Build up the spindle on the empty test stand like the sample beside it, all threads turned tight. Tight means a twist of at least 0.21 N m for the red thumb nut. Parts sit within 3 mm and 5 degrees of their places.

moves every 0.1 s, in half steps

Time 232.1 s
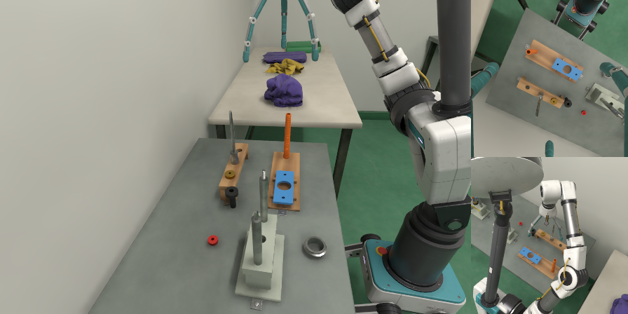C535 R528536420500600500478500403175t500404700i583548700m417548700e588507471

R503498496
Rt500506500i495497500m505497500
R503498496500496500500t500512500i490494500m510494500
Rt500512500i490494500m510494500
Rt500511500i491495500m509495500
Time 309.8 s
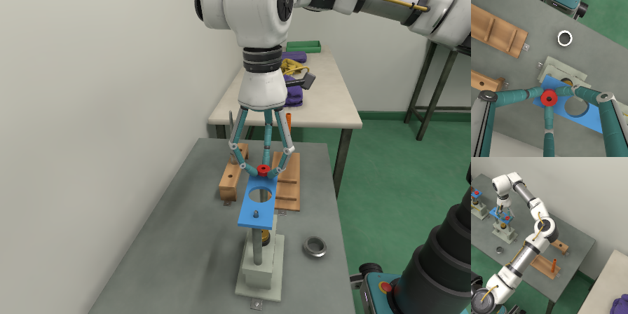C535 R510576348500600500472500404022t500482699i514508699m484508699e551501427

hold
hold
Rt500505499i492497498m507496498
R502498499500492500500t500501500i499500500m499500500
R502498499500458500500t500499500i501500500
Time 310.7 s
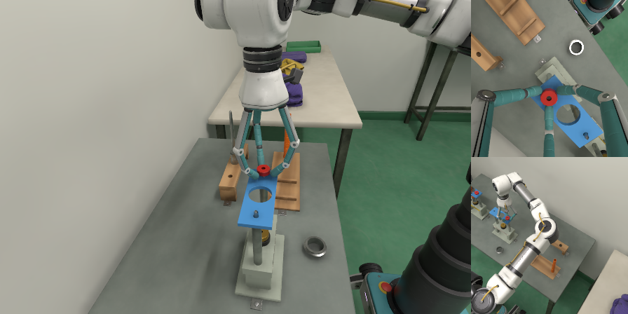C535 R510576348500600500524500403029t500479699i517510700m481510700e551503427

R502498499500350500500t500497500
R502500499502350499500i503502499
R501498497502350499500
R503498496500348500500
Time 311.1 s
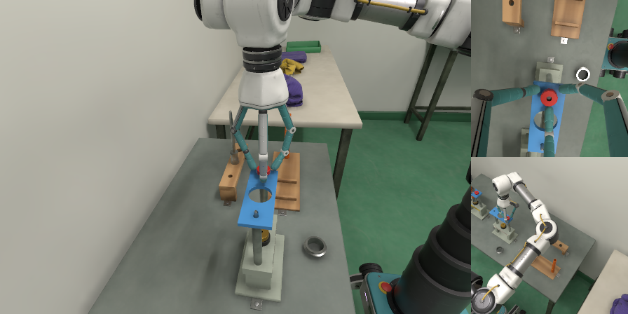C535 R510576348500600500588500452036t500476699i521512699m479511700e550506427

R503498496500348500500
R504498498500348500500
R501498497500348500500
R503498496500348500500
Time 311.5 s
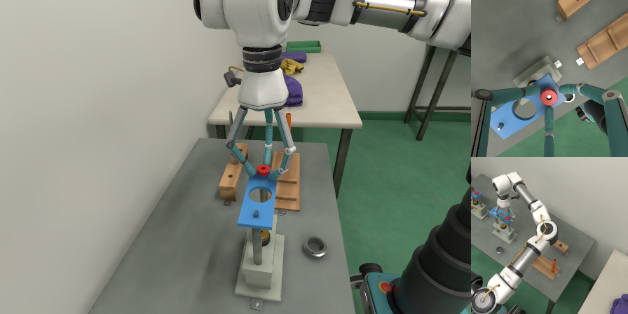C535 R510576348500600500595500533036t500476699i521512699m479511700e549509427

R503498496500348500500
R502498499500348500500
R502498499500348500500
R501498497500348500500
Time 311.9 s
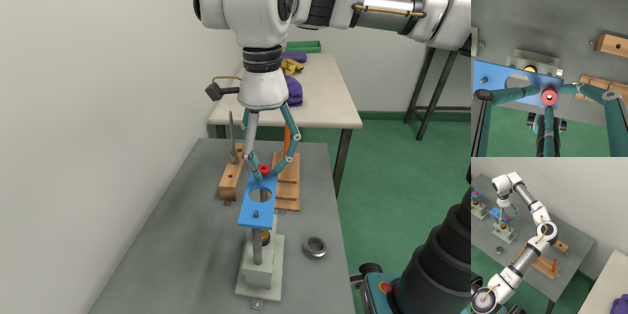C535 R510576348500600500539500592036t500476699i521512699m479511700e549512427

R503498496500348500500
R503498496500348500500e501504502
R503498496500348500500
R503498496500348500500
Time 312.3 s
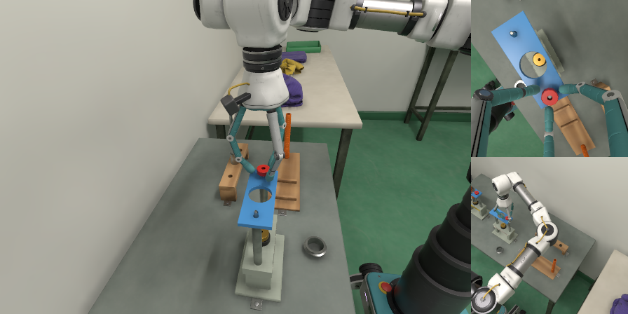C535 R510576348500600500458500591036t500476699i521512699m479511700e549513427

R504500498500350500500
R500500500500350500500
R500498500500348500500
R501498497500348500500
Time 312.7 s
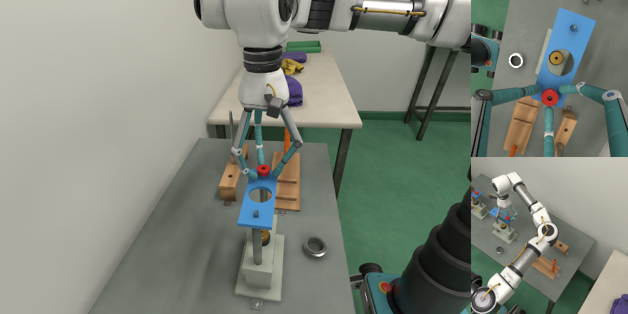C535 R510576348500600500405500530036t500476699i521512699m479511700e549514427

R503498496500348500500
R503498496500348500500
R504498498500356500500
R502498499500394500500
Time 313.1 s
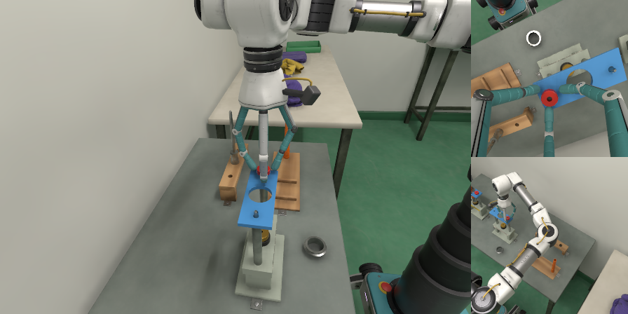C535 R510576348500600500414500450036t500476699i521512699m479511700e549516427

hold
R501498497
hold
hold
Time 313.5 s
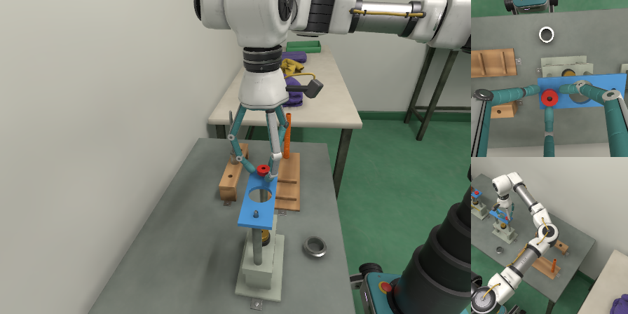C535 R510576348500600499430500429036t500476699i521512699m479511700e548516427

hold
Rt500505500i496498500m506498499
hold
Rt500505500m505498500
Rt500505500i497498500m504498500
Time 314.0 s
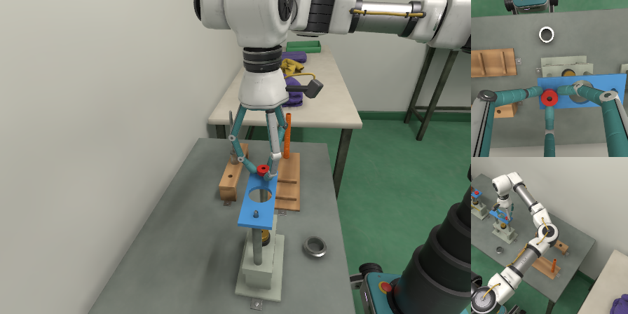C535 R510576348500600500430500429026t500482700i517510699m483510700e548516427

Ri497498500m499500500
R503498496500510500500t500499500i497498501
R503498496500548500500t500502499i499499500m503498499
R501498497500592500500t500507498i494496498m509494498
R501498497502624499500t500510497i491495496m512493496
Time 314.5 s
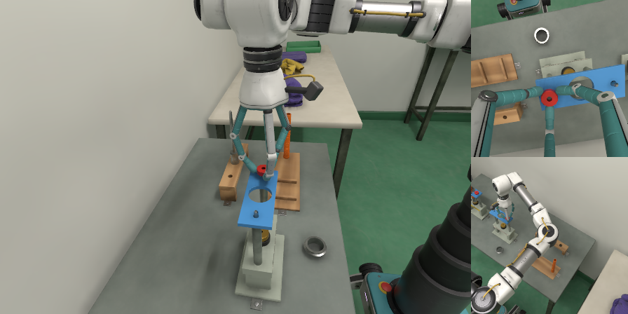C535 R510576348500600499417500445024t500482699i516508700m484510700e548516427

R501498497500640500500
R503498496500648500500m509492497
R503498496501650502500
R504498498500650500500i491497497
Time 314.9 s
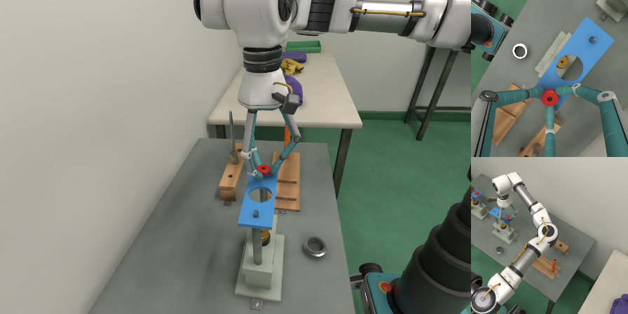C535 R510576348500600500402500520023t500483699i516508699m484510700e549515427

R502498499500650500500
R502498499500650500500
R502498499500650500500
R504498498500650500500
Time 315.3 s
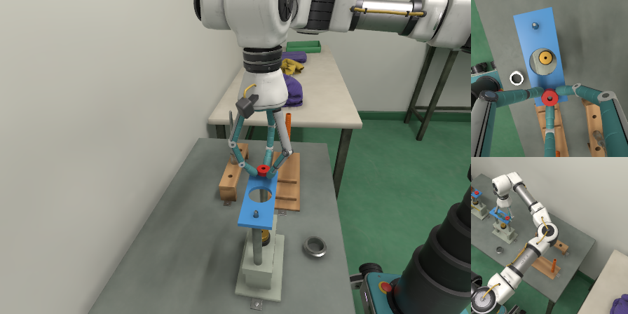C535 R510576348500600500448500586023t500483699i516509699m485510700e549514427

R504498498500650500500i488495496m509490496e502486499
R504498498500652500500i490496496m508491496
R504498498500652500500i488495496m509490496
R504498498500650500500t500510497i487495495m511490495
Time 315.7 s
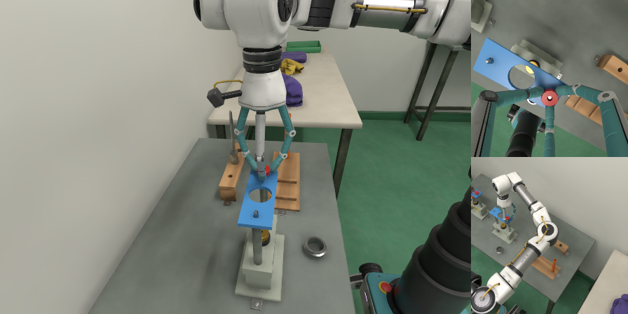C535 R509576348500600500529500596023t500483699i516508699m485509699e549512427

R504498498500650500500t500511497i485494495m512489495
R504498498500650500500
R504498498500650500500
R503498496500650500500
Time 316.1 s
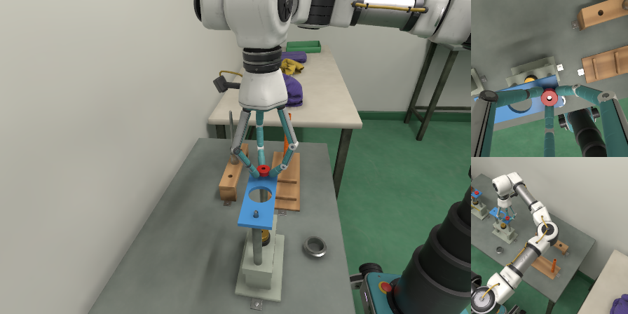C535 R509576348500600500590500544022t500482699i515508699m485509699e549511428

R503498496500650500500
R503498496500650500500t500510497i489496496m510491496e502484499
R503498496500650500500t500508498i491497497m508492497
R503498496500650500500
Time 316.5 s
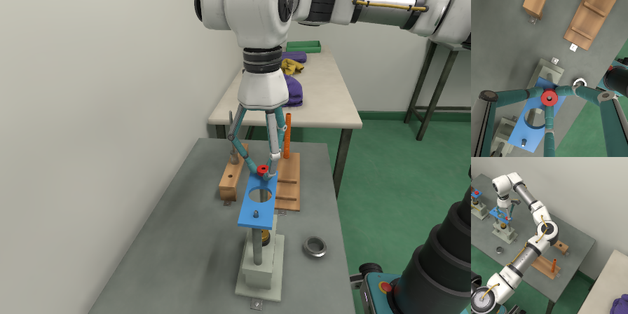C535 R509576348500600500593500464023t500482699i515508699m484508699e550509428

R503498496500650500500
R503498496500650500500
R503498496500652500500
R503498496500652500500
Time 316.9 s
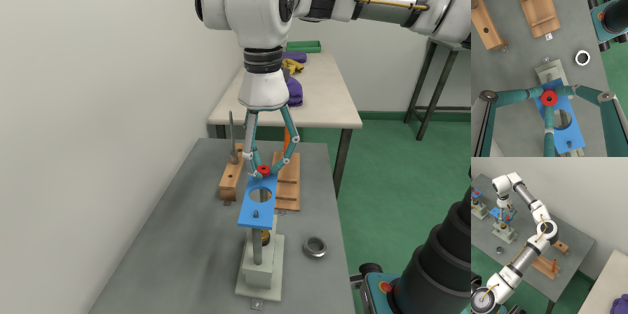C535 R510576348500600500537500407023t500482699i515508699m484508700e550507427

R503498496500644500500
R501498497500604500500
R501498497500560500500i492496498
hold
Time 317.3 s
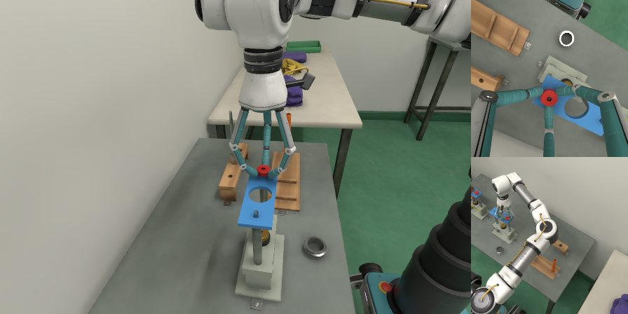C535 R510576348500600500474500403023t500482699i515509699m484508700e550505427

hold
hold
hold
Rt500504499i496498499m505496499
R504498498500492500500t500501500i499500500m500500501
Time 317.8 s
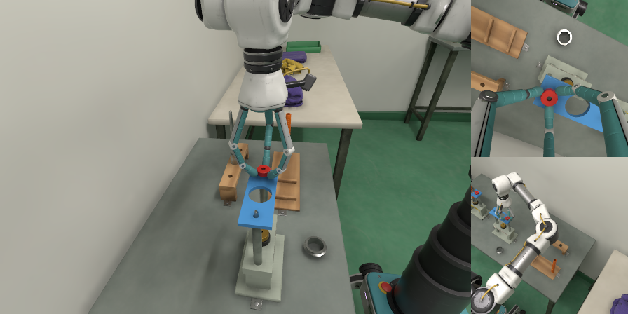C535 R510576348500600500471500404023t500482699i515508699m484508700e550505427

R504498498500454500500t500499500i501501500m499500500
R501498497500410500500t500498500i501501500m499501500
R501498497500374500500t500498500i502501500m499501499
R501498497500358500500t500497500i503501500m498502500
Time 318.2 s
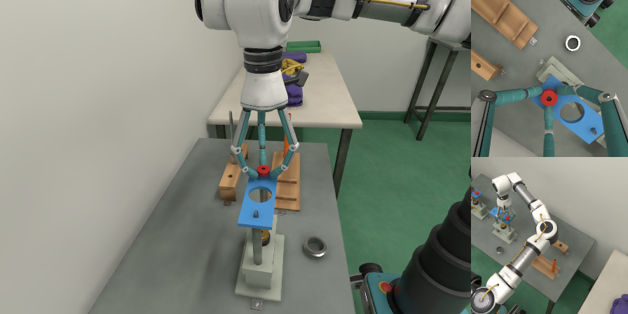C535 R510576348500600500508500400028t500480700i517510699m482509700e550506427

R504498498500350500500t500496500i504502500m497502500
R504498498502348499500m497502500
R502498499502348499500
R501498497500348500500
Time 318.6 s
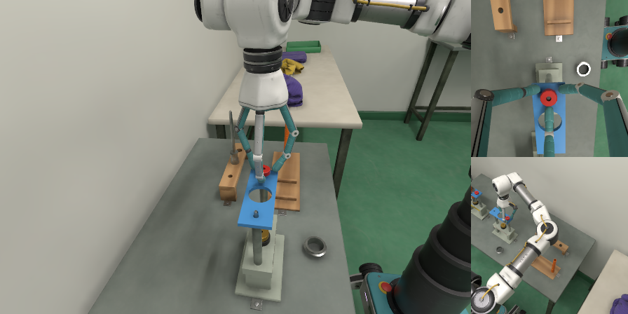C535 R510576348500600500579500438036t500476700i521512700m479512700e550509427

R501498497500348500500
R503498496500348500500
R504498498501348502500
R503498496500348500500
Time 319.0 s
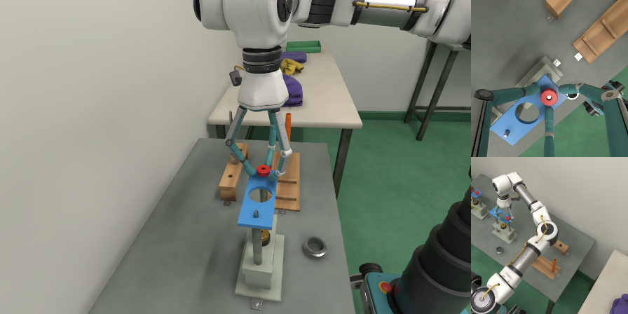C535 R510576348500600500599500517036t500476700i521512700m478512700e549511427

R503498496500348500500
R501498497500350500500
R501498497500350500500
R502498499500348500500
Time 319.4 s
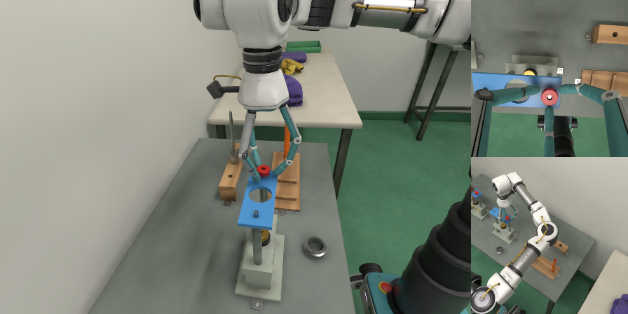C535 R510576348500600500554500584036t500476700i521512700m478512700e549512427

R504498498500348500500
R504498498500348500500
R503498496500348500500
R501496497500348500500
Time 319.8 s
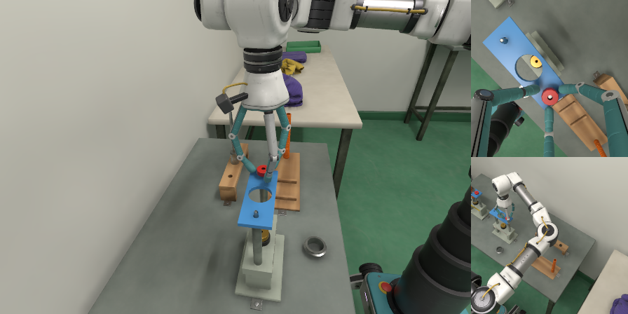C535 R510576348500600500473500596036t500476700i521512700m478512700e549514427

R501496497500348500500
R501498497500348500500
R501498497500348500500
R504498498500348500500
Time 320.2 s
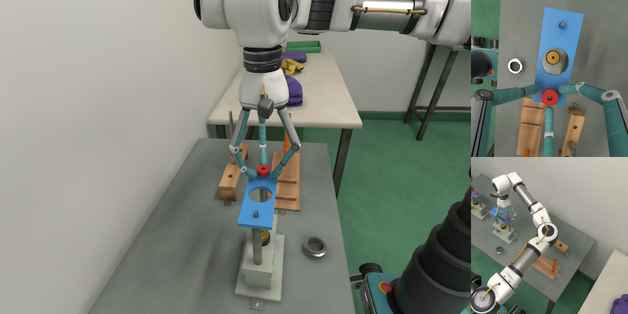C535 R510576348500600500410500544036t500476700i521512700m478512700e549515427

R504498498500348500500
R504498498500348500500
R501498497500350500500
R501498497500356500500
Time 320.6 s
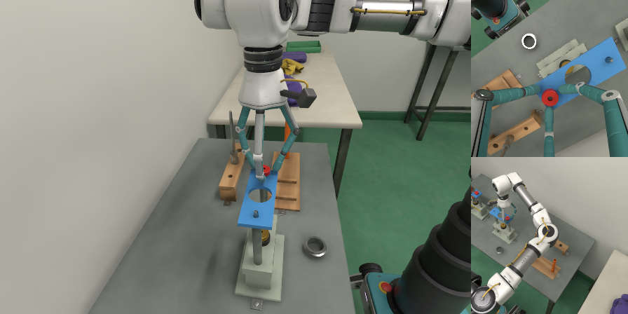C535 R510576348500600500407500463036t500476700i521512700m478512700e549516427

R501498497500396500500
R501498497500440500500
hold
hold
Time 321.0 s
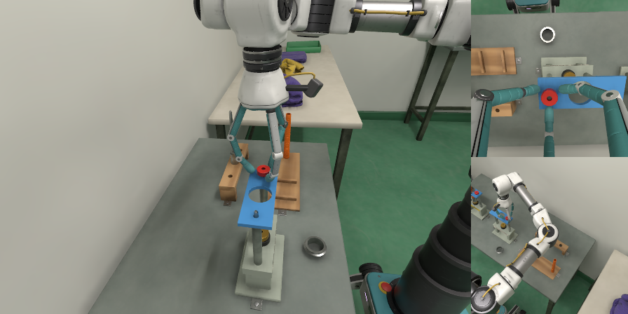C535 R510576348500600499432500426036t500476700i521512700m478512700e549516427

hold
hold
Rt500506500i495498500m506498500
hold
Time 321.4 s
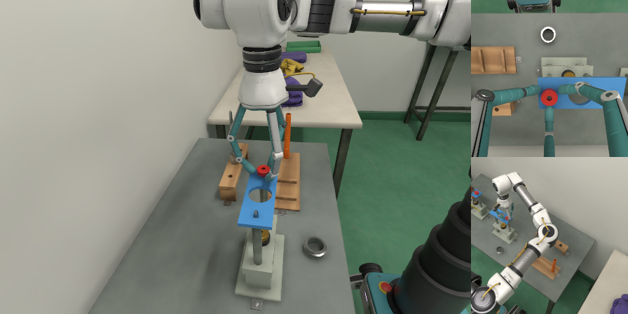C535 R510576348500600499433500426030t500479700i518511700m481511700e549516427

Rt500506500i496497500m505497500
Rt500506500i496497500m505497500
Rt500501500i496497500m501499500
R503498496501510502500t500503499i498499499m503498499
R503498496501548502500t500507497i493496497m508495496
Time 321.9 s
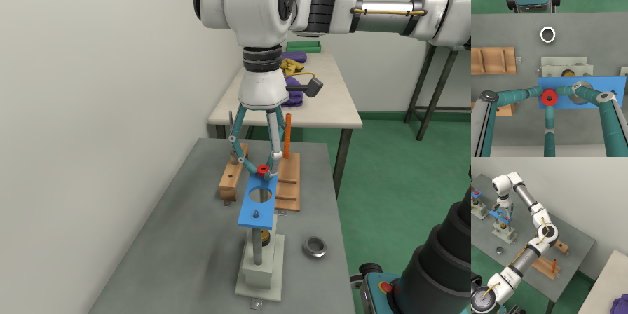C535 R510576348500600500431500428024t500482700i516509700m484510700e549516427

R504498498500592500500t500512496i488493495m514492494e501492502
R503498496500626500500t500509497i490495497m511493496
R503498496500642500500m510492496
R503498496500648500500i489495496
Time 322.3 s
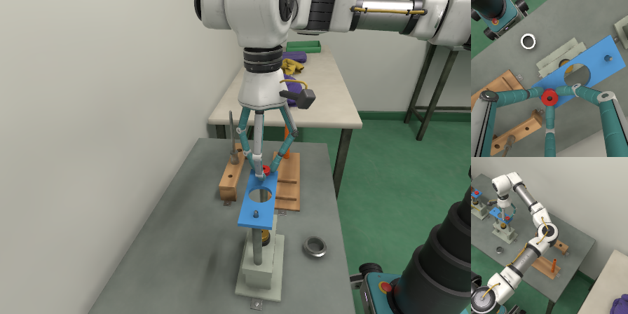C535 R510576348500600500401500485023t500483699i515509699m485510699e549515427

R503498496500650500500m510491496
R502498499500652500500
R502498499500652500500
R502498499500652500500
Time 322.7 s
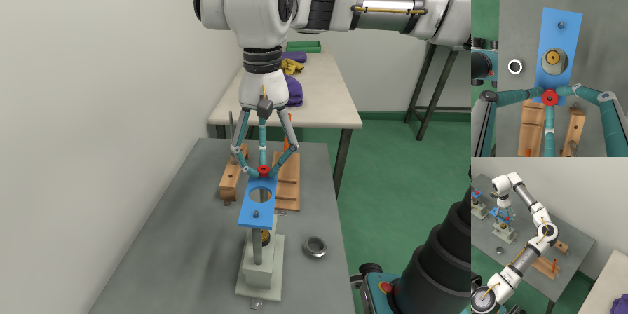C535 R510576348500600500422500563023t500483699i515509699m485510699e549514427

R504498498500652500500
R504498498500652500500
R504498498500652500500
R504498498500652500500t500509497i487494496m510491496
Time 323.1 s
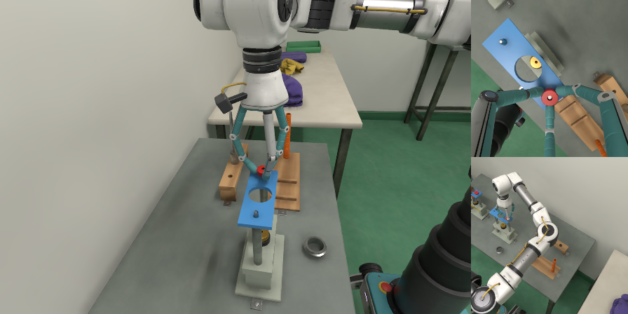C535 R509576348500600500495500600023t500483699i516509699m485510699e549514427

R504498498500652500500t500511497i486494495m511490496e501490502
R504498498500652500500t500512496i484493494m513489495
R504498498500652500500
R504496498500652500500i484493495m512490495
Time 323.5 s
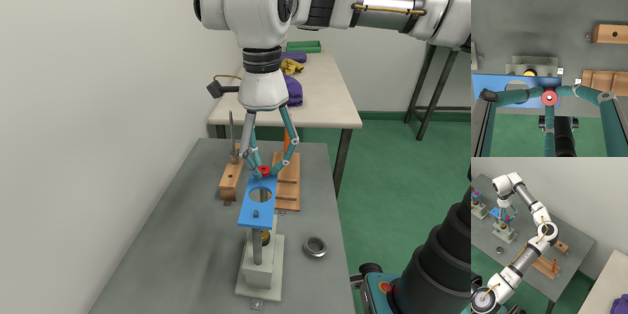C535 R509576348500600500571500571022t500483699i515508699m485509699e549512428

R503498496500652500500t500510497i487495496m510491496
R503498496500652500500t500509498i489496497m509492497
R503498496500650500500t500510497i487495496m511492496
R503498496500650500500t500512496i486494495m512491495
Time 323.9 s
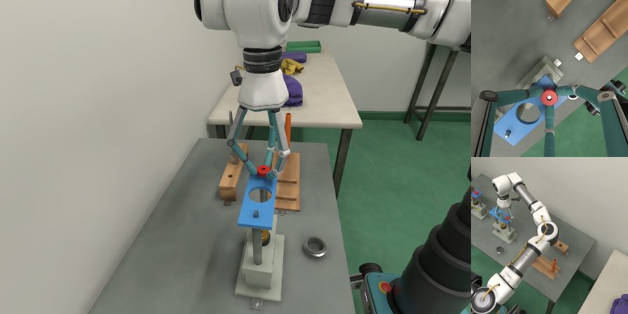C535 R509576348500600500600500495022t500482699i515508699m485509699e549510428

R503498496500652500500
R503498496500652500500i485494495m513490495
R503498496500652500500
R503498496500652500500
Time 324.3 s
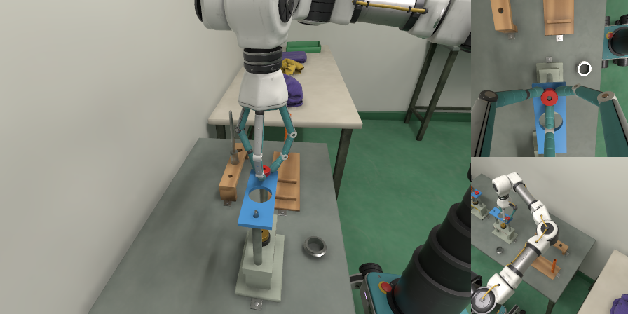C535 R509577348500600500564500423022t500483699i515509699m485509699e550509428

R503498496500652500500i486493495
R503498496500652500500
R503498496500644500500
R503498496500606500500
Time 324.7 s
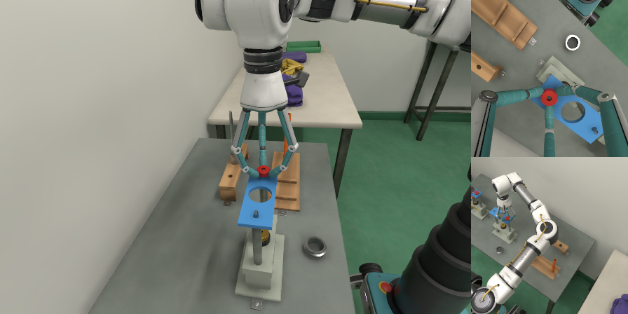C535 R510577348500600500488500401022t500483699i515508699m485509699e550507427

hold
hold
hold
hold
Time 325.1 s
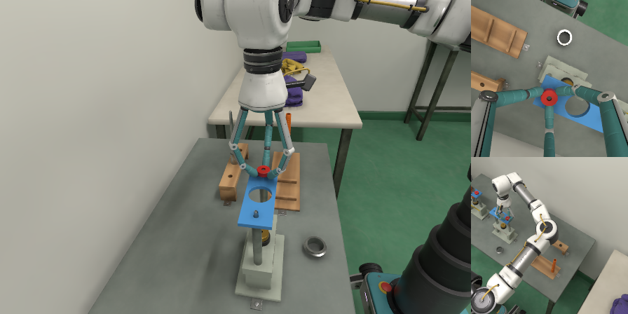C535 R510577348500600500471500404022t500483699i515508699m484509700e550506427

hold
Rt500506499i493497498m507495498
R502498499500492500500t500501500i500500501m500500501
R502498499500460500500t500499500i501500500m499500500
R502498499500422500500t500499500i501501500m499501500
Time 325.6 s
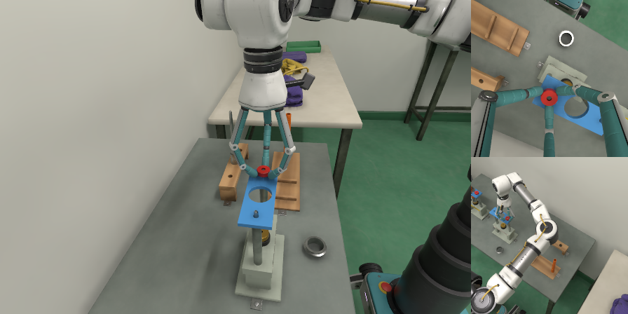C535 R510576348500600500481500402026t500481700i516509700m482509700e550506427

R501498497500386500500t500498499i502501499m499501499
R501498497500364500500t500497499i502501499m498502499
R503498496500354500500t500495500i504502500m496503500
R504498498502350499500m497502500
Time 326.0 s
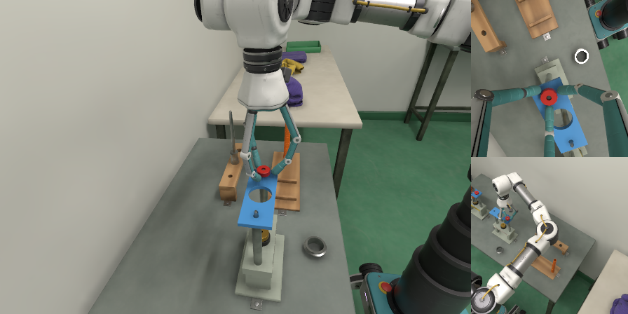C535 R510576348500600499551499414033t500477699i519511699m479512700e550509428

R502498499502350499500t500498501
R501498497500348500500
R503498496500348500500
R503498496500348500500i501500500
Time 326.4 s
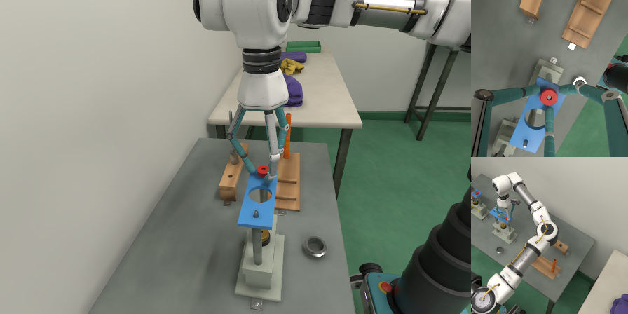C535 R510577348501600500598499480036t500476700i520512699m479512700e549511427

R503498496501348502500
R501498497500348500500
R502498499500348500500
R502498499500348500500
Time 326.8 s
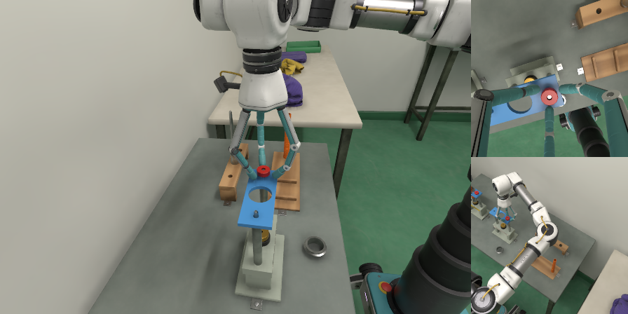C535 R510577348500600500580500560036t500476700i521512699m479512700e549513427

R504498498500348500500
R503498496500348500500
R503498496500348500500
R501498497500348500500
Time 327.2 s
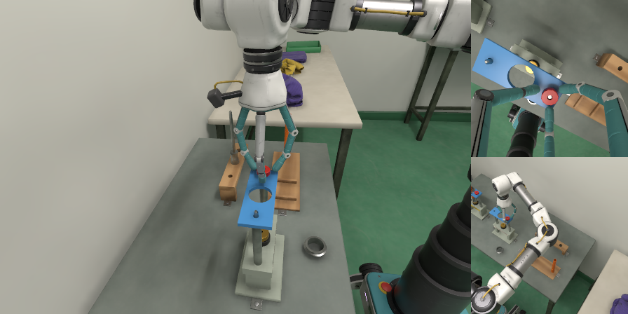C535 R510576348500600500509500600036t500476700i521512699m479512700e549514427

R501498497500350500500
R502498499500350500500
R504498498500348500500
R504498498500348500500
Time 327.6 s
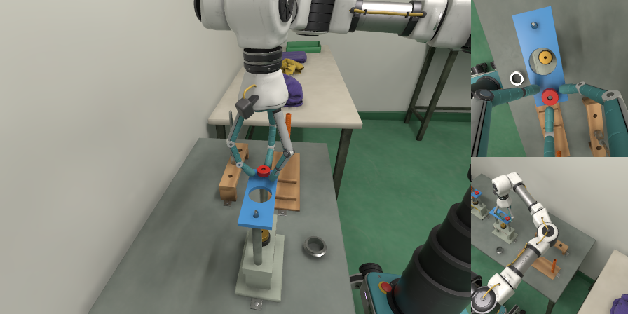C535 R510576348500600500433500574036t500476700i521512699m479512700e548515427

R501498497500348500500
R501498497500348500500
R501498497500348500500
R503498496500348500500
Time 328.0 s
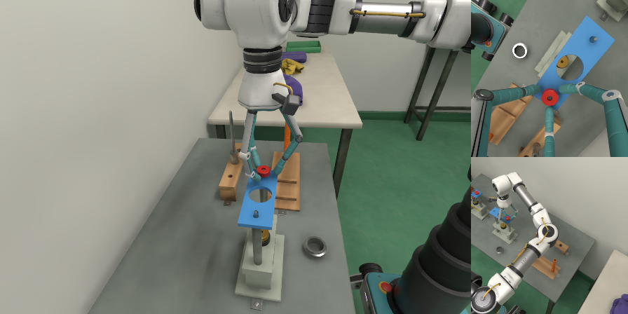C535 R510576348500600500400500499036t500476700i521512699m479512700e548516427

R503498496500348500500
R503498496500356500500
R502498499502394499500
R502498499
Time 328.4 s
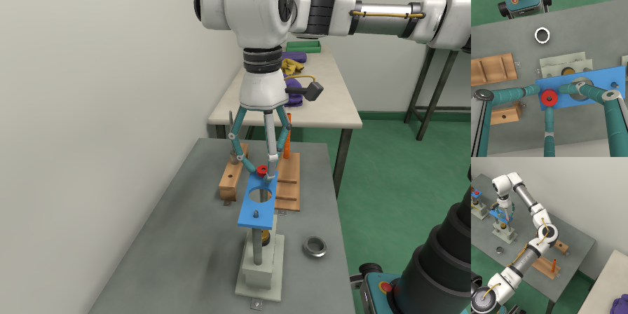C535 R510576348500600500425500434036t500476700i521512699m479512700e548517427

hold
hold
hold
hold
Rt500506500i496498500m505497500
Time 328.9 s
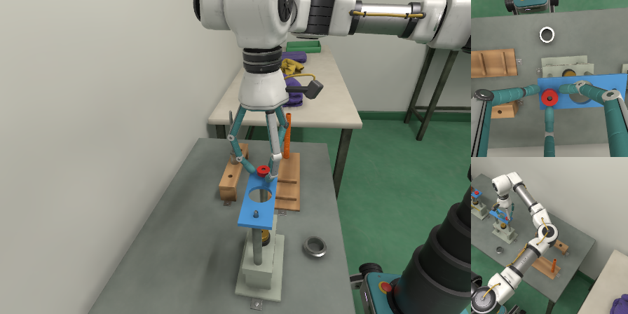C535 R510576348500600500429500429036t500476700i521512699m479512700e548517427

hold
Rt500506500i496498500
Rt500506500i496498500m505497500
Rt500506500m501500500
R503498496500508500500t500501499i496498500
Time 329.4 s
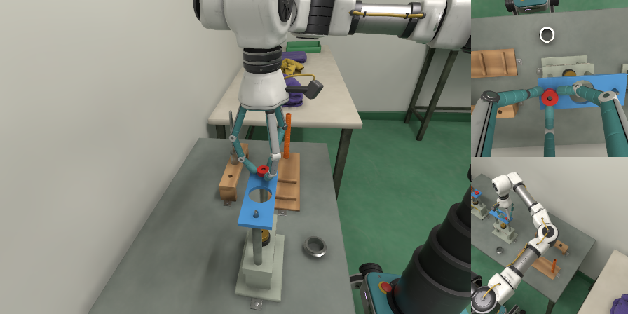C535 R510576348500600500429500430024t500483701i516510700m483510700e548517427

R503500496500544500500t500511496i489493496m514492495
R501500497500586500500t500520492i477486490m526484489
R501500497500620500500t500521492i476487489m526484488e502492504
R501498497501634502500m525484489
